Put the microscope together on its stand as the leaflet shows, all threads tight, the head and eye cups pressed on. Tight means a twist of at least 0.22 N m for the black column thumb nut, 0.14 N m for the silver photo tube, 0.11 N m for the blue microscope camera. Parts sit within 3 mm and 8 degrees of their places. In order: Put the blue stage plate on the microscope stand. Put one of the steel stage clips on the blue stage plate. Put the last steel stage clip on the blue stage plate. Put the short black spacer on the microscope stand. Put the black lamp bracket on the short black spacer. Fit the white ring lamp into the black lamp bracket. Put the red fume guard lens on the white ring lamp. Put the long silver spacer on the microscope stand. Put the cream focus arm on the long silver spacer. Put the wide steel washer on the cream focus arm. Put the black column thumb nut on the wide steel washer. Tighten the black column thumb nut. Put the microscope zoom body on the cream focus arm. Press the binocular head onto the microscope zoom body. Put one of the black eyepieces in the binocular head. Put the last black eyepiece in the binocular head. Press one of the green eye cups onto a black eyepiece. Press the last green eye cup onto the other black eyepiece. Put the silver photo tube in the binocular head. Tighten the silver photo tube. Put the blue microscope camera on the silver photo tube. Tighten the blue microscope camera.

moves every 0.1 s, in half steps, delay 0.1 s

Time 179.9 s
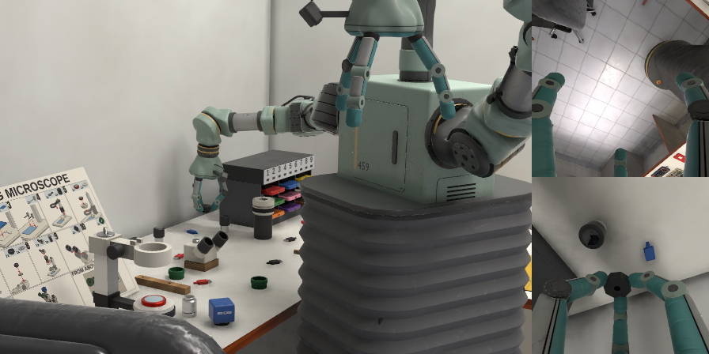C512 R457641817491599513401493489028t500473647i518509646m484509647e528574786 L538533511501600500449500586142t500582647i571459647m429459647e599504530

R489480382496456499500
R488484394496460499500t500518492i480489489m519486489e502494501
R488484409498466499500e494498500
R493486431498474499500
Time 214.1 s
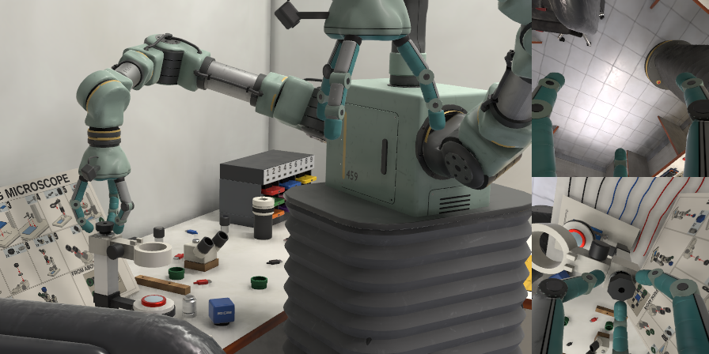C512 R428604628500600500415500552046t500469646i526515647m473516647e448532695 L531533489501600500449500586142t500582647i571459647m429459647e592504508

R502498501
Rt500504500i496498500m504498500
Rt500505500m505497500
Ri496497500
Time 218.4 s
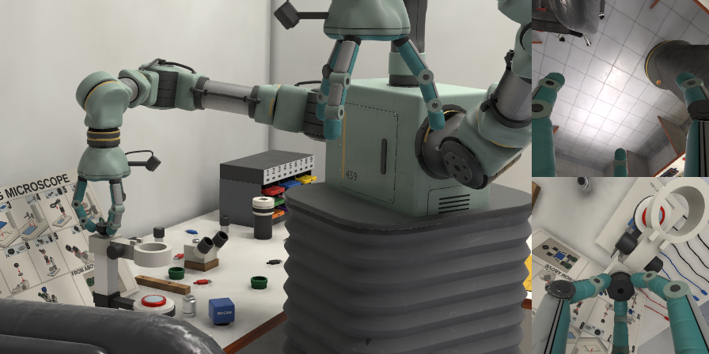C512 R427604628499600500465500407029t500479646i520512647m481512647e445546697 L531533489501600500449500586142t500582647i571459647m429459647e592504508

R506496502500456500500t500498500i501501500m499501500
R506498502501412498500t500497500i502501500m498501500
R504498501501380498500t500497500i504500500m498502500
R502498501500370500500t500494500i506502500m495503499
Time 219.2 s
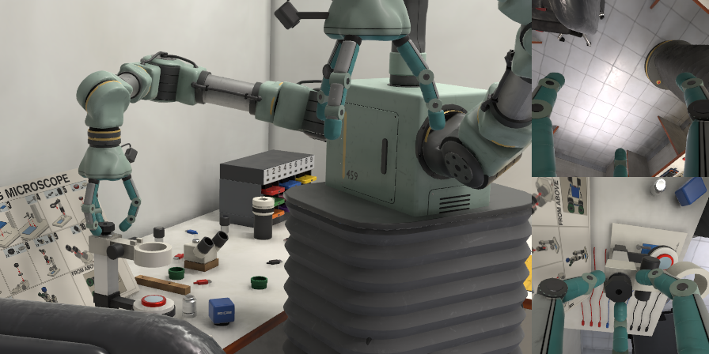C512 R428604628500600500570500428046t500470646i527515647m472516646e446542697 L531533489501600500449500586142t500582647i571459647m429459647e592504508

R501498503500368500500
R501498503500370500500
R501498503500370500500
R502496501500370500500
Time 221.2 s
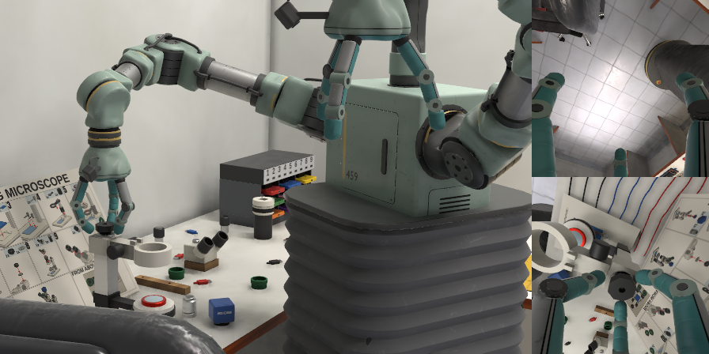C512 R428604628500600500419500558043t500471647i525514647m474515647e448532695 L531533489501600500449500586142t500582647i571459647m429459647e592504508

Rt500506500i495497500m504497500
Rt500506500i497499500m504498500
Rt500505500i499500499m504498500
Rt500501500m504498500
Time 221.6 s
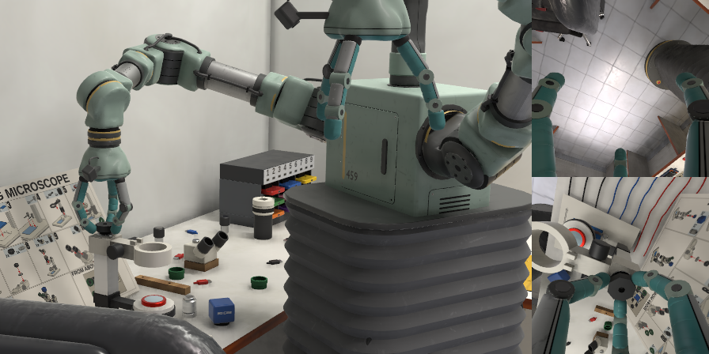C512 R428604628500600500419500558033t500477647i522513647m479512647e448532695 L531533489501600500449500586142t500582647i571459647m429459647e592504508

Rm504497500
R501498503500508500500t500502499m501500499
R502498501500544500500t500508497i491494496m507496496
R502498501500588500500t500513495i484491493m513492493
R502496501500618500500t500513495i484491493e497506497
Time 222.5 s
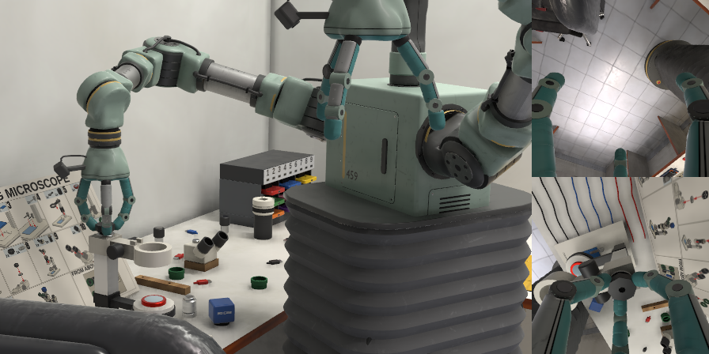C512 R428604628500600500488500599028t500479647i522512646m482510646e447534695 L531533489501600500449500586142t500582647i571459647m429459647e592504508

R500496504500632500500t500517492i480490490m517491491
R502496505500632500500i479489489m518490490
R502496505500630500500i480489490m518491490
R502496505500630500500e498510499
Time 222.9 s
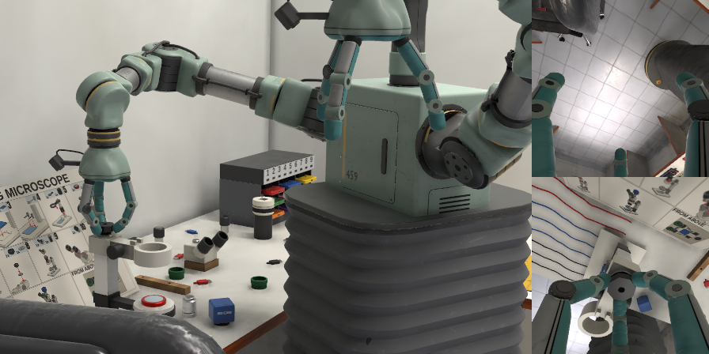C512 R428604628500600500564500577028t500478647i521512646m482509646e447537696 L531533488501600500449500586142t500582647i571459647m429459647e592504508

R503496508500630500500
R504496506500632500500
R506496507500632500500
R506496507501632498500
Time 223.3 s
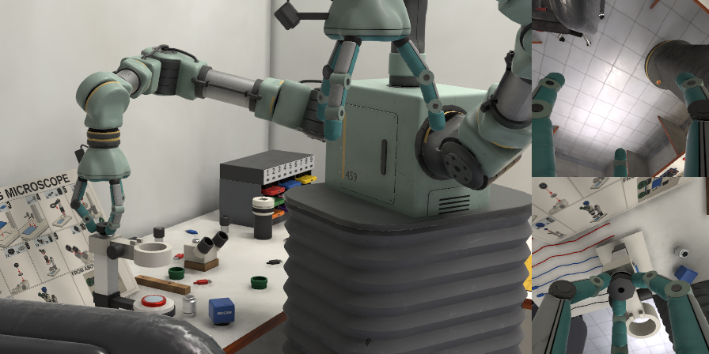C512 R427604628499600500600501507028t500478647i520512646m482509646e446539696 L531533488501600500449500586142t500582647i571459647m429459647e592504508

R507496505499630497500
R509494506499630497500i482488490m520493490
R509494504500630500500
R509494504501630498500
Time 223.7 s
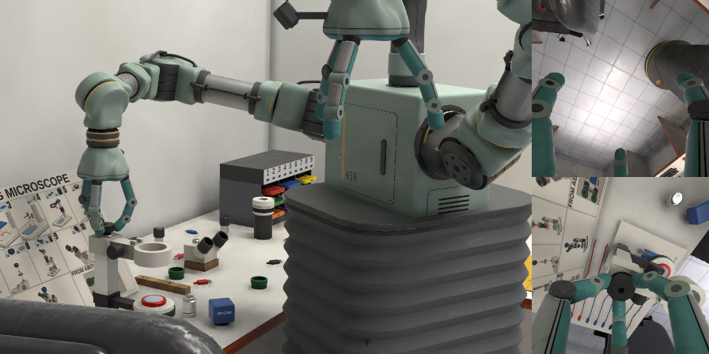C512 R427605628499600500574500433028t500478647i520512646m481509646e446542697 L530533489501600500449500586142t500582647i571459647m429459647e592504508

R509496504501630498500e497512497
R509494504499630497500
R510494502500624500500
R510494502500586500500t500517492i483486490m521492489
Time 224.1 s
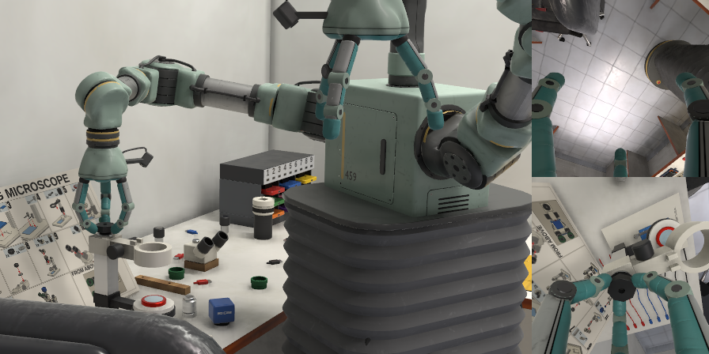C512 R427605628499600500503500400028t500479646i520513646m481510646e445545697 L530533489501600500449500586142t500582647i571459647m429459647e592504508

R509494499500544500500
hold
hold
hold
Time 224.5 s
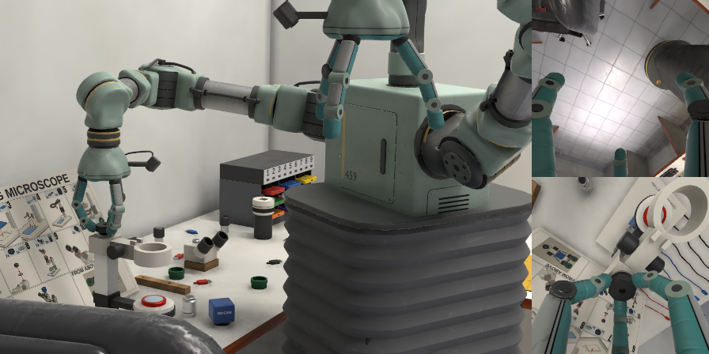C512 R427605629499600500464500407028t500480646i520512646m482511646e445546697 L530533489501600500449500586142t500582647i571459647m429459647e592504508

Rt500512495i486489493m516493493
R509496499t500504498i495496498m506497498
Rt500499500i501500500m499500500
Rt500498500i502501500m498501500
R509498499501498498500t500497500i503501500m498502500
Rt500496500i504502500m498502499
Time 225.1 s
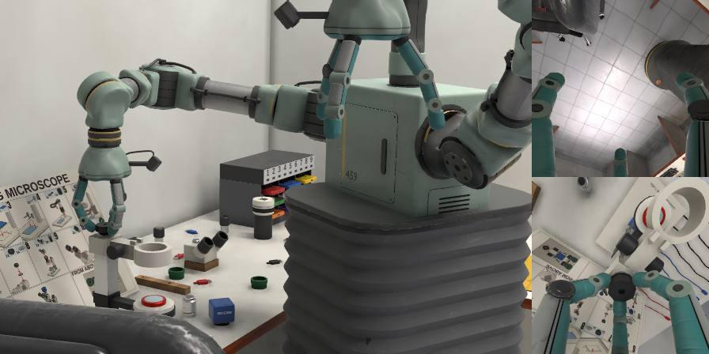C512 R428604629499600500464500407033t500477647i522513646m478512647e445546697 L531533489501600500449500586142t500582647i571459647m429459647e592504508

Rt500492500i505503500m496504499
Ri503502500m496504499
Rt500496500i502501500m496504500
Rm498501500
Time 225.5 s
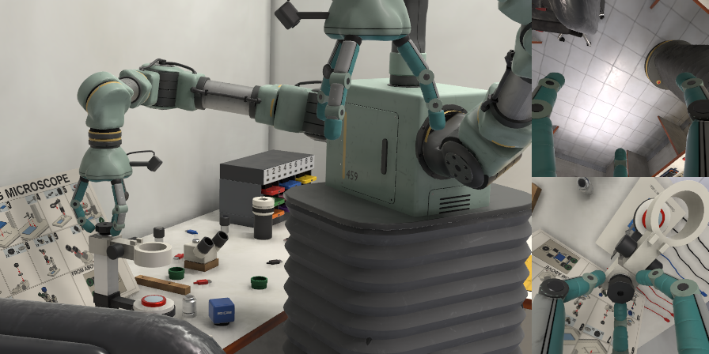C512 R428605628500600500465500406045t500470647i526516647m474516646e445546697 L531533489501600500449500586142t500582647i571459647m429459647e592504508

R502496501500492500500m500500501
R501496503500454500500
R501498503500412500500m501499500
R501498503500382500500
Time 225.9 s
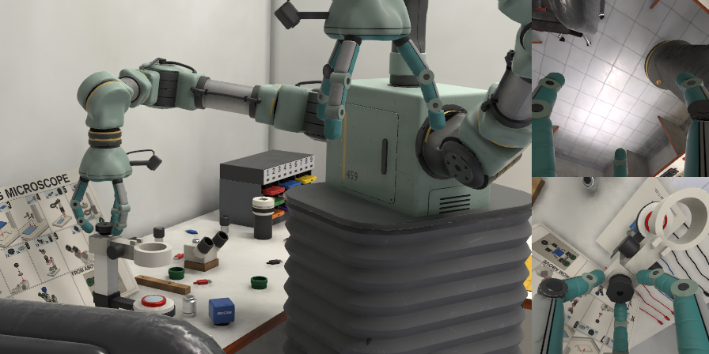C512 R428604628500600500480500402047t500469647i527516647m473516647e445546697 L531533489501600500449500586142t500582647i571459647m429459647e592504508

R502498501500372500500
R502496501500370500500
R502498501500370500500
R502496501500370500500
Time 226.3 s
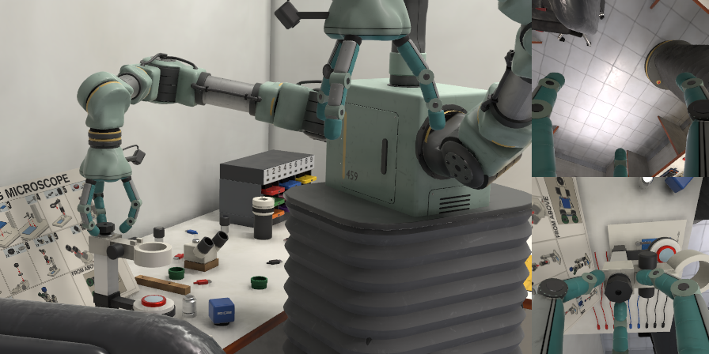C512 R428604628500600500555500416046t500469647i527516647m473515646e445543697 L531533489501600500449500586142t500582647i571459647m429459647e592504508

R502496501500368500500
R501498503500368500500
R501498503500370500500
R501498503500370500500e503478493
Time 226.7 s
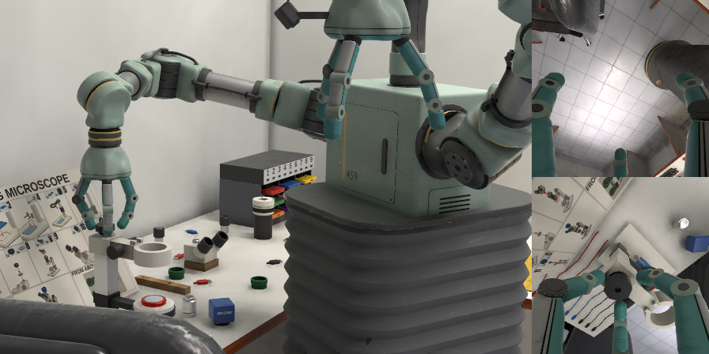C512 R428604628500600500598500482046t500469647i527516647m473515646e446540696 L531533489501600500449500586142t500582647i571459647m429459647e592504508

R502496501500370500500
R502496501500370500500
R502498501500370500500
R501498503500370500500
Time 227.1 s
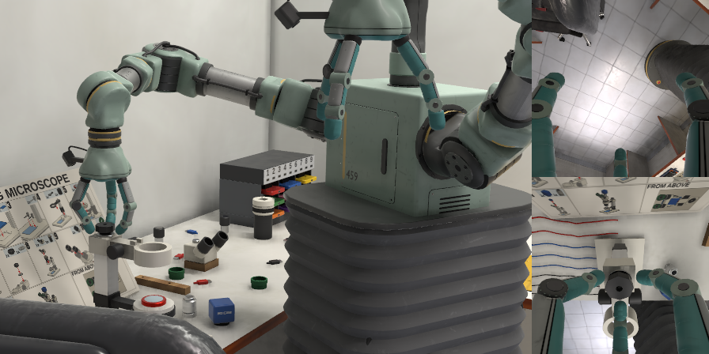C512 R428604628500600500581500559046t500469647i527516647m473515646e447537696 L531533489501600500449500586142t500582647i571459647m429459647e592504508

R501498503500370500500
R501498503500370500500
R502498501500368500500
R502498501500368500500
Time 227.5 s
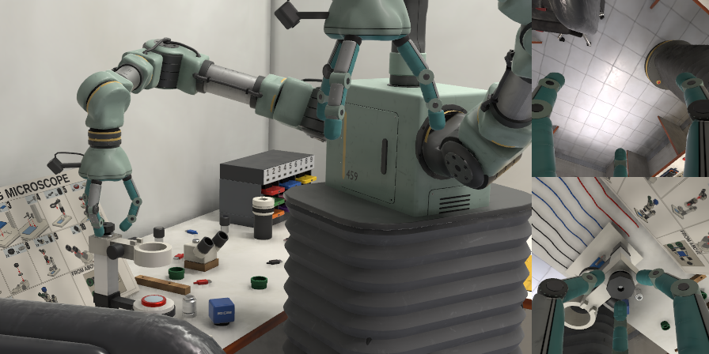C512 R428605628500600500514500599046t500469647i527516647m473515646e447535695 L531533489501600500449500586142t500582647i571459647m429459647e592504508

R502496501500370500500
R501496503500370500500
R501498503500378500500
R501498503500414500500
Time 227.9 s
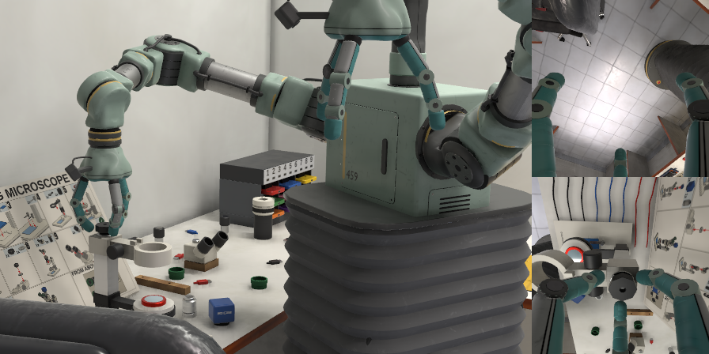C512 R428604628500600500438500578046t500469647i527516647m473515646e447533695 L531533489501600500449500586142t500582647i571459647m429459647e592504508

hold
R501498503500488500500
Rt500504500i497498500m503498500
Rt500505500i496497500m504498500
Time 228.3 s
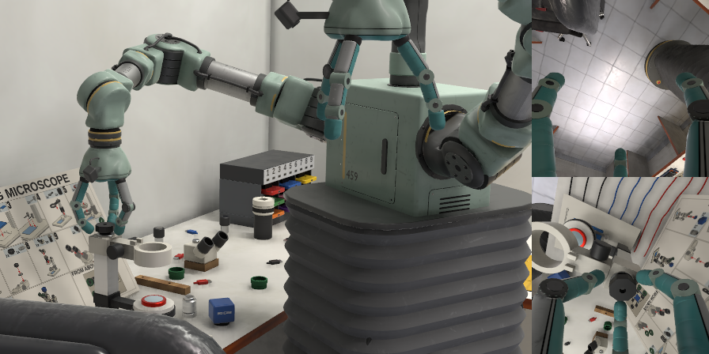C512 R428604628500600500418500558046t500469647i527516647m473515646e448532695 L531533489501600500449500586142t500582647i571459647m429459647e592504508

Rt500505500i496497500m504498500
Rt500505500i496497500m504498500
Rt500505500i496497500m504498500
Rt500505500i499500500m504498500
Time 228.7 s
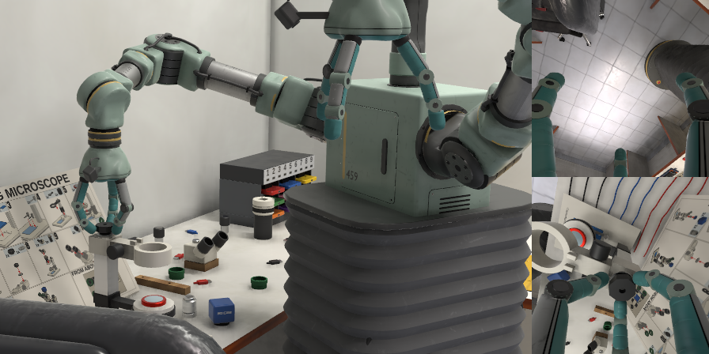C512 R428604628500600500418500558035t500476647i523513647m478513646e448532695 L531533489501600500449500586142t500582647i571459647m429459647e592504508

Rt500505500m504498500
Rt500500499i500500499m501499500
Rt500506497i490494496m507495497
Rt500511495i483490493m513492494
R501498503500506500500t500512495i483490493m514492493
R504496501500542500500t500512495
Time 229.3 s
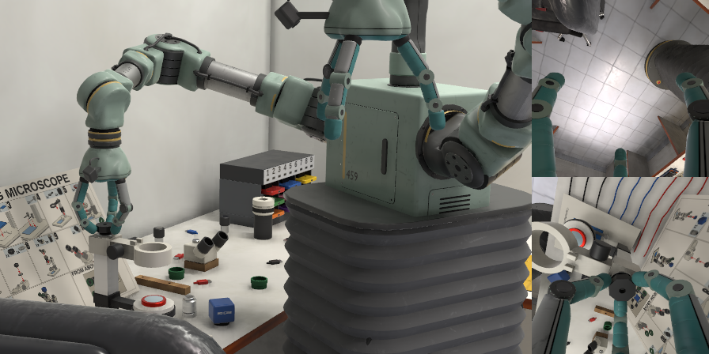C512 R428605628500600500418500558030t500478646i522512646m481511646e448532695 L531533489501600500449500586142t500582647i571459647m429459647e592504508

R503496503500584500500i485492493
R503496503498612499500m513492493e497506497
R503496503498622499500t500512495i482492492m513491493
R503496503500624500500t500514494i480492491m515489492
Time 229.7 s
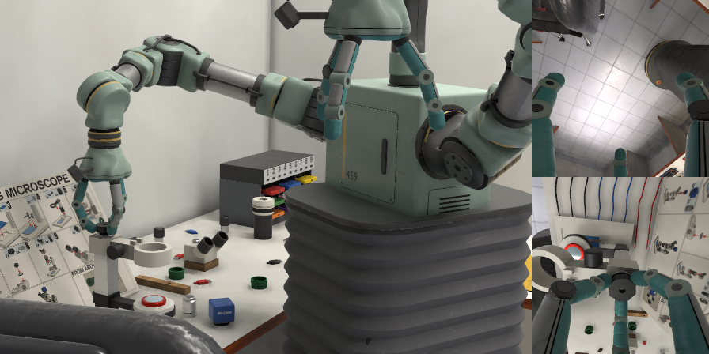C512 R428605628500600500448500585029t500479646i522511647m482512646e447533695 L531533489501600500449500586142t500582647i571459647m429459647e592504508

R503496503500624500500t500515493i478491489m517488490
R502496505500624500500t500516493i477491489
R504496506500624500500
R504496506500624500500t500517492i477492489m517488490
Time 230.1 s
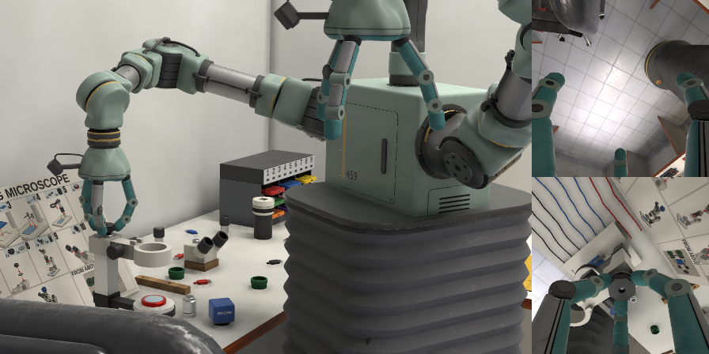C512 R428605628500600500521500598029t500479646i522510646m482511646e447535696 L531533488501600500449500586142t500582647i571459647m429459647e592504507

R504496506500624500500
R504496506500624500500
R507496505500626500500
R507496505501626498500
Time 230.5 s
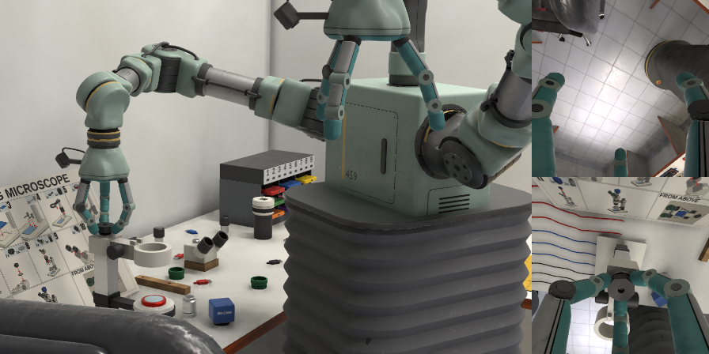C512 R427605628499600500582501557028t500478647i522510646m482511646e446537696 L531533488501600500449500586142t500582647i571459647m429459647e592504508

R507496505499626497500i477494490e497512497
R507496505499624497500e497510497
R507496505500624500500
R509496506501624498500
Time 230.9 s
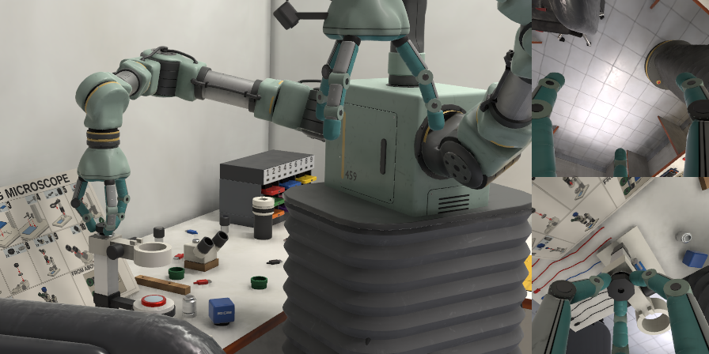C512 R427605628499600500599500484028t500478647i522509646m482511646e446539697 L530533489501600500449500586142t500582647i571459647m429459647e592504508

R509496504501626498500
R507496503499626497500i477498490m517485489
R508496501500618500500
R508496501500584500500i477500491m516482489
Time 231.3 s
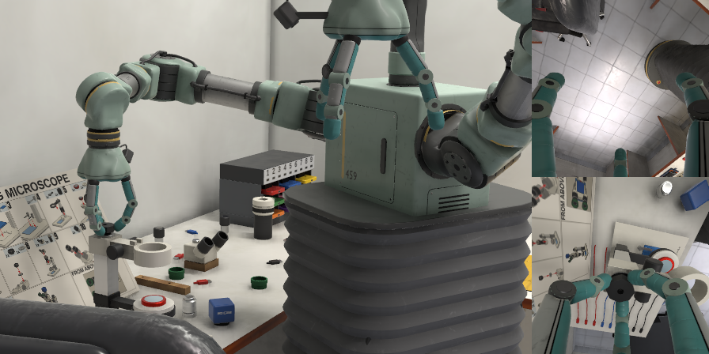C512 R427605628500600500560500420028t500479646i521507646m482514646e446542697 L530533489501600500449500586142t500582647i571459647m429459647e592504507

Ri476501491m516480489
Ri476502490m515478488
hold
Ri475503490m514477488
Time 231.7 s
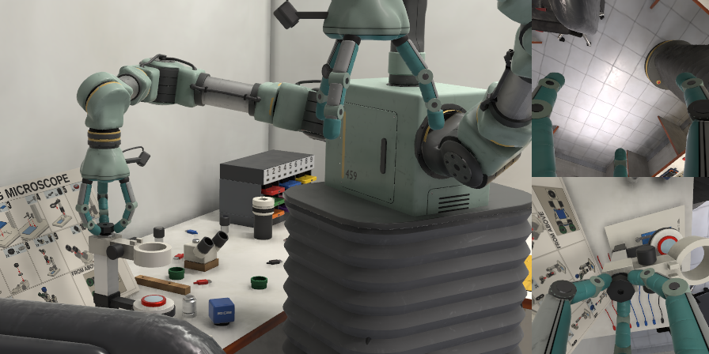C512 R427605628499600500529500404029t500479646i522507646m482515646e445544697 L530533489501600500449500586142t500582647i571459647m429459647e592504508

Rt500512495i481499493m514485492
Rt500504498i494500498m504494498
Rt500499500i501500500m500501500
Rt500498500i502502500m498501500
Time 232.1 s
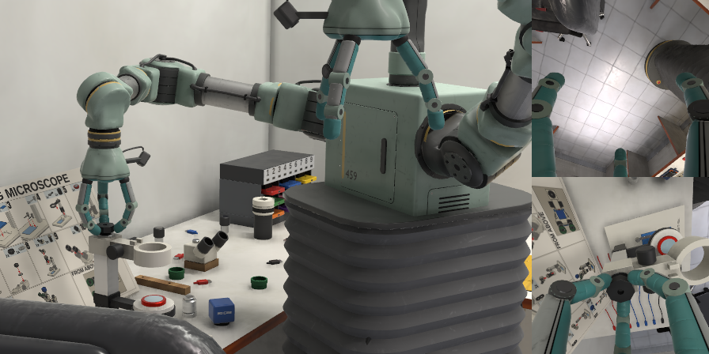C512 R427605628499600500529500404029t500479646i522506646m482516646e445544697 L531533489501600500449500586142t500582647i571459647m429459647e592504508

R504492500t500500499i500501500m500499500
R503472499t500500499i501501500m500500499
R506452507t500494499i505504500m496502499
R520446542t500484500i512510500m485505499
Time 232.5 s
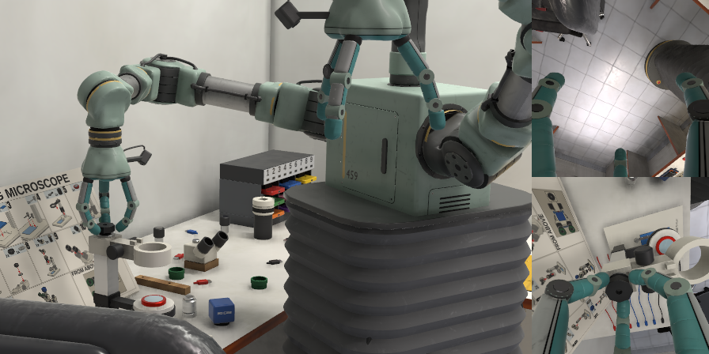C512 R428603628500600500528500404034t500476646i523507646m479517647e445543697 L531533489501600500449500586142t500582647i571459647m429459647e592504507

R535458585t500476500i518515500m479508500
R545472615t500480500i517513500m481507500
R550482625i511509500
R551490627t500496500m495502500
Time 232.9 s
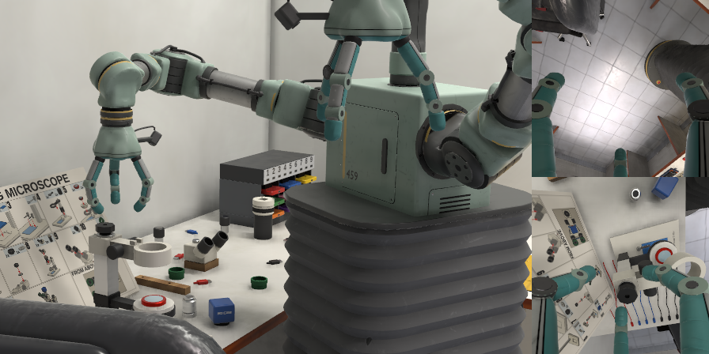C512 R433596640499600500528500404073t500454646i538520646m462523646e450540709 L531533488501600500449500586142t500582647i571459647m429459647e592504507

R552494626
R552498624
R554502624
R553502626
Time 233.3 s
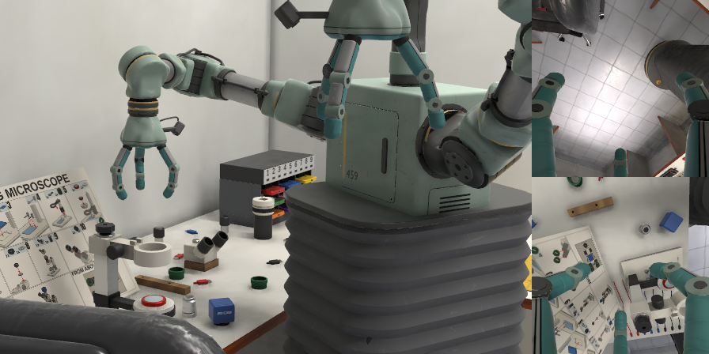C512 R441594662499600499528500404084t500450646i543525646m457525646e461544730 L531533489501600500449500586142t500582647i571459647m429459647e592504507

R552502626501498498500
R550500623501494498500
R553502622503488499500
R554502620502486501500
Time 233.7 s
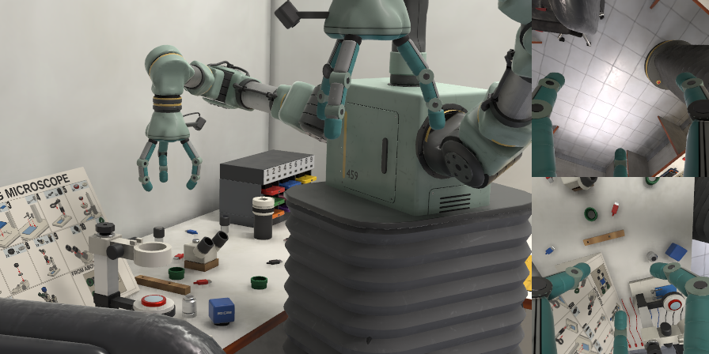C512 R451595685500600499529499404084t500450646i543525646m457525646e478553748 L531533489501600500449500586142t500582647i571459647m429459647e592504507

R554504620502484501500
R553506622501484498500
R550508625503484499500e633510550
R552508626503484499500e640484542
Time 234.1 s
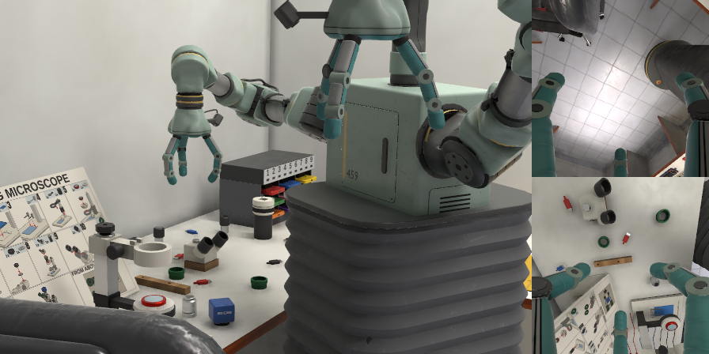C512 R460596706500600499538499407084t500450646i543525646m457525646e499565759 L531533489501600500449500586142t500582647i571459647m429459647e591504507

R551508627502484501500e644474533
R552506626502484501500e634480520
R550508623502484501500
R550510623502484501500
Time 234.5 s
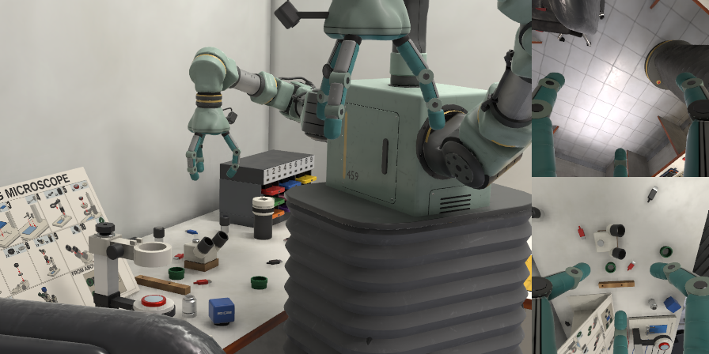C512 R469599729500600499547499412084t500450646i543525646m457525646e525562766 L531533489501600500449500586142t500582647i571459647m429459647e591504508

R550514623502484501500
R552518624502486501500
R555520623503486499500e581490487
R553520622503484499500
